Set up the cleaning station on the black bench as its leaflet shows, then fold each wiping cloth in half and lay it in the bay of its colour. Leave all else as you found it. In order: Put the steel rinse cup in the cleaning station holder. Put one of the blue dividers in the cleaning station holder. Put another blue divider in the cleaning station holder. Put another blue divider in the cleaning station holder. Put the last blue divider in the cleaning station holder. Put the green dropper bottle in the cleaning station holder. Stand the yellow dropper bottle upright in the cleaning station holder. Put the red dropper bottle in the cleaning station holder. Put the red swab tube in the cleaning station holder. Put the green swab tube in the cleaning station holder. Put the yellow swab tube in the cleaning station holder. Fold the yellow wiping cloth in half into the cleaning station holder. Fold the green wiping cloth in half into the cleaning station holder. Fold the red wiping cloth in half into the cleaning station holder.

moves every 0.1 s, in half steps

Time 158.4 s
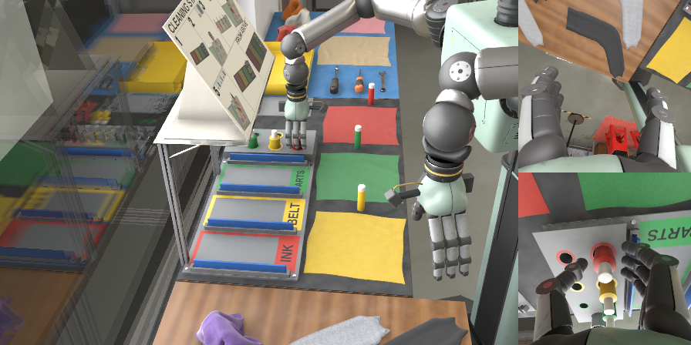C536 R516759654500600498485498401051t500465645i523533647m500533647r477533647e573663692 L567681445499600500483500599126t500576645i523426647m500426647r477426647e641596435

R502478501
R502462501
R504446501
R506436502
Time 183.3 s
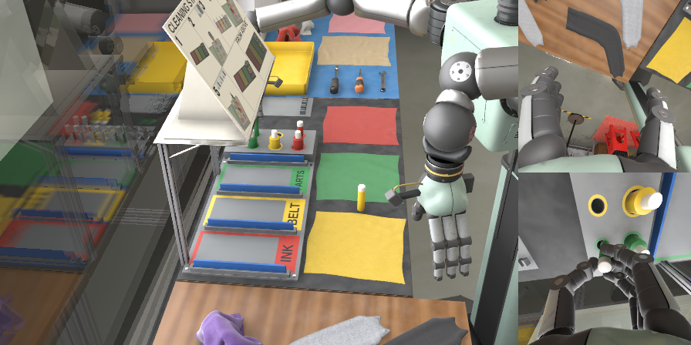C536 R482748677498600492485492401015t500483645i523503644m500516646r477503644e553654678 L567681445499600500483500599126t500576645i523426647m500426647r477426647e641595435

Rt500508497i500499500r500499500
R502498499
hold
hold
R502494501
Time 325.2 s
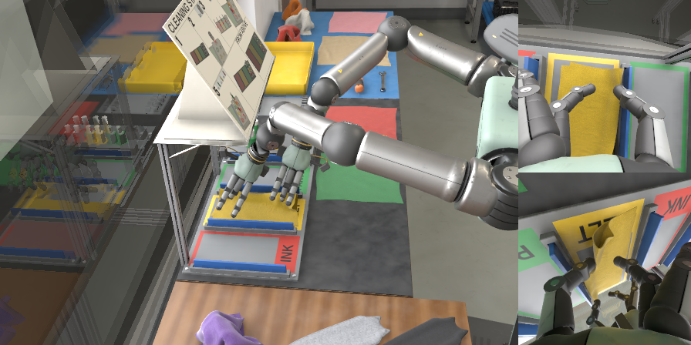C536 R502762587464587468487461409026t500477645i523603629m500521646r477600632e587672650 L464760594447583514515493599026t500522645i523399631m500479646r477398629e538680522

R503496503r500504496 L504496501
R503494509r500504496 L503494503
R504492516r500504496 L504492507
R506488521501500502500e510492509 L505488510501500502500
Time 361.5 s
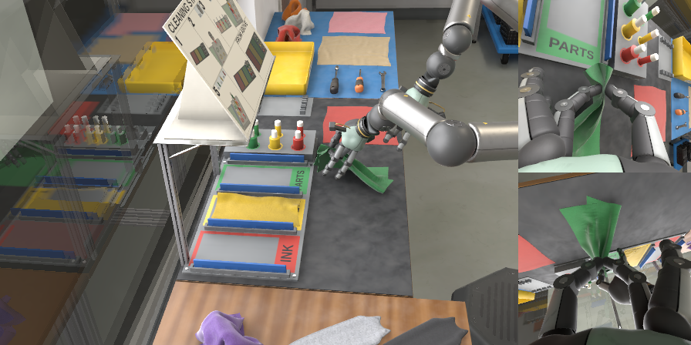C536 R582735617447584490486480403000t500490645i523583643m500503647r477591639e649646686 L540747622446570548513451586002t500509644i523411639m500489645r477411639e594679516

Ri500505497r500501499
Ri500506497r500503498 L503498503
Rr500501499
Rt500502499i500503498r500501499
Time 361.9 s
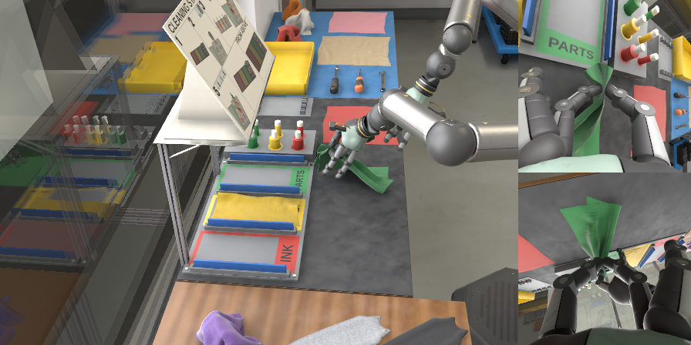C536 R582735617447584490486480403000t500489645i523589639m500504647r477591638e649646686 L540747622446570548513451586002t500509644i523411639m500489645r477411639e593679516

Rr500501499
Ri500501499r500499500
hold
Rm500497498
R502506499499500498500t500500499i500502499m500499498r500501499
R504518495499498496500t500494500i500506496m500508500r500506496
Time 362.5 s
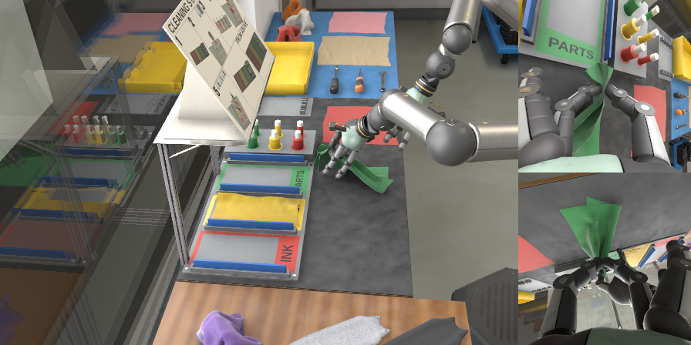C536 R582735616447584490486479403000t500489644i523591638m500504646r477590638e648647686 L540747622446570548513451586002t500509644i523411639m500489645r477411639e593679516

R505534489501498490500t500487500i500510493m500517501r500511493
R505548485500498485500t500486501i500510492m500519501r500511492
R505556485501498484500t500490500m500513500
R505558485500496485500t500495500m500506500
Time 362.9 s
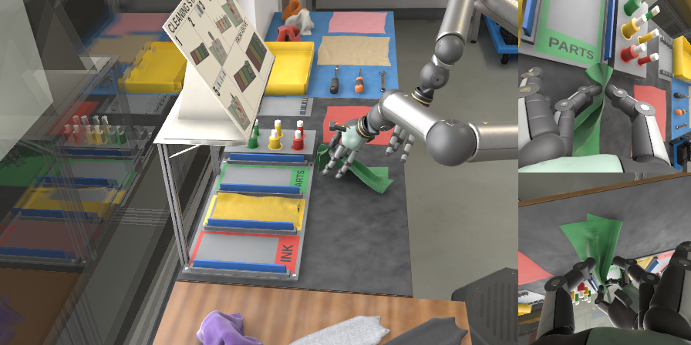C536 R583745613456589490485482403027t500477645i523600631m500522647r477602629e643652682 L540747622446570548513451586002t500509644i523411639m500489645r477411639e593679516

R505558485500496485500i500504497e474530477
R503556484502498486500
R500552485502498486500i500502498
R502552488502498488500
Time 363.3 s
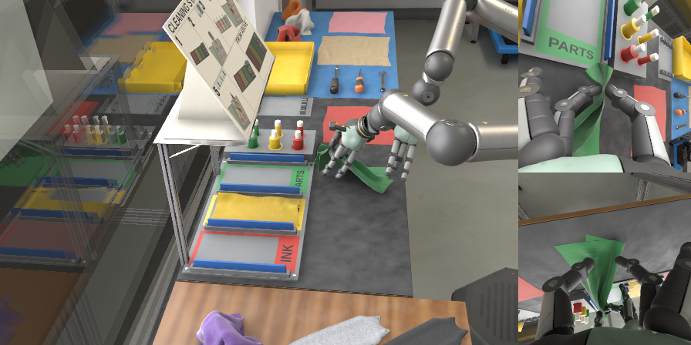C536 R583758610467594490486485402030t500475645i523603629m500523647r477603629e637659677 L540747622446570548513451586002t500509644i523411639m500489645r477411639e593679516

R503546490500498492500
R504538495
R502528499501500498500
R502518501
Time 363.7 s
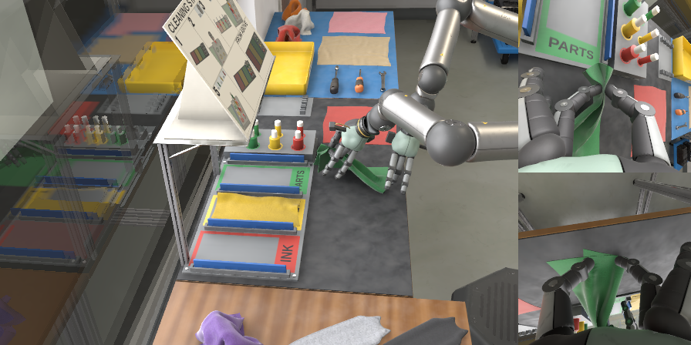C536 R583767608471595490486486402030t500475645i523602629m500523647r477603629e634665674 L540747622446570548513451586002t500509644i523411639m500489645r477411639e593679516

R502510501
hold
hold
hold
R504500501
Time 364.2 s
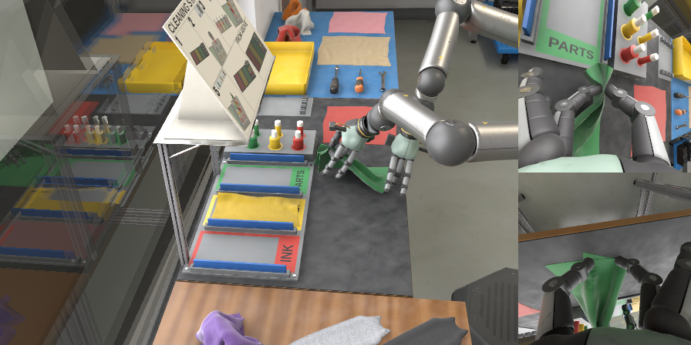C536 R583769608471595491486486402030t500475645i523602629m500523647r477603629e633666674 L540747622446570548513451586002t500509644i523411639m500489645r477411639e593679516

R506506500
R506512500
R504510501
R502506501
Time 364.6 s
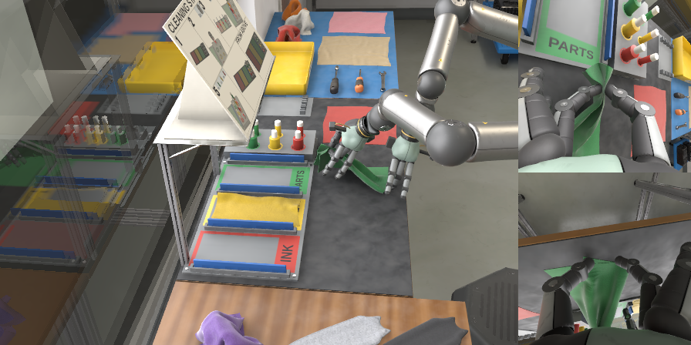C536 R583771608471595491486486402030t500475645i523602629m500523647r477603629e633667674 L540747622446570548513451586002t500509644i523411639m500489645r477411639e593679516

R502504501
hold
R502502501
R503502503t500500501
R503500509
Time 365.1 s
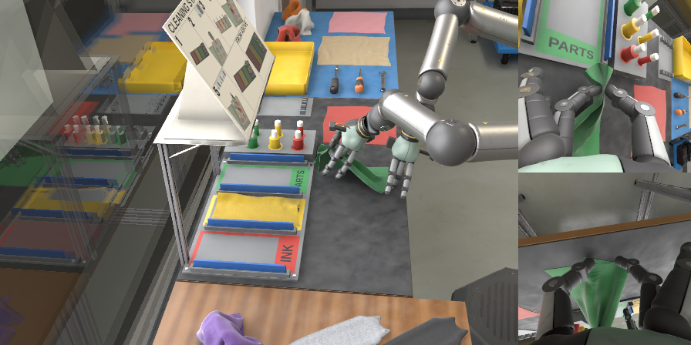C536 R583771609471595491486486402029t500476644i523602629m500523647r477603629e633668674 L540747622446570548513451586002t500509644i523411639m500489645r477411639e593679516

R504500516
R504500520 L503498503499500502500
R504500520t500497501
R505500518t500496501
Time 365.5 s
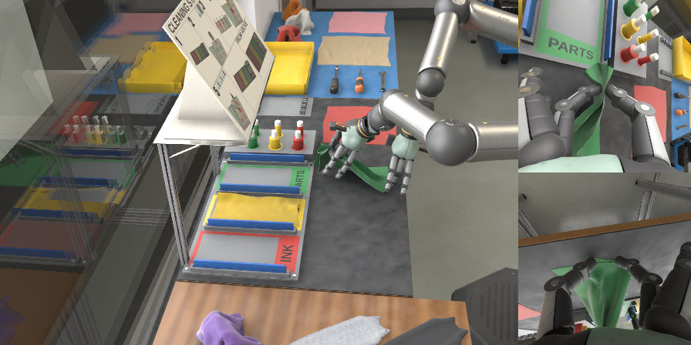C536 R584771612471595491486486402027t500478644i523602629m500523647r477603629e634667677 L540747622446569548513451586002t500509644i523411639m500489645r477411639e593679517

R505500518t500495501 L502498501
R505500518
R505502518t500494501
R505502518
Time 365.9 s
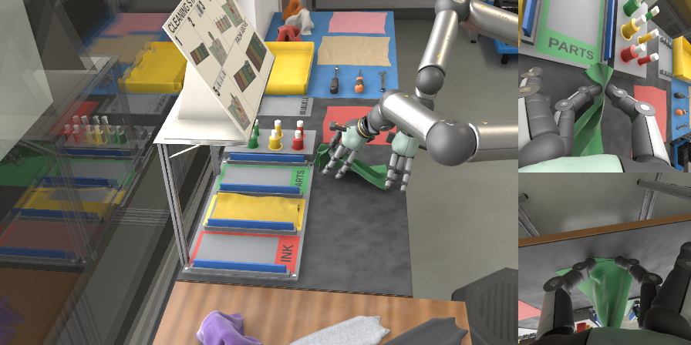C536 R585771615471595491486486402028t500478644i523602629m500523647r477603629e635667680 L540747622446569548513451586002t500509644i523411639m500489645r477411639e593679516

R505500518
R504500520t500493502
R504502520
R505502518
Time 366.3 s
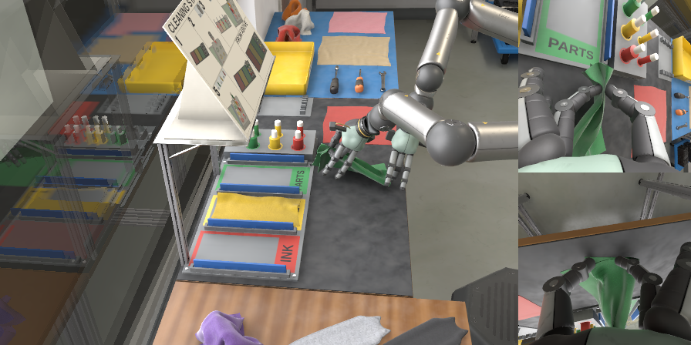C536 R585771619471595490486486402029t500477644i523602629m500523647r477603629e636667683 L540747622446569548513451586002t500509644i523411639m500489645r477411639e593679516

R505502518t500494502
R504502520t500493502
R505502518
hold
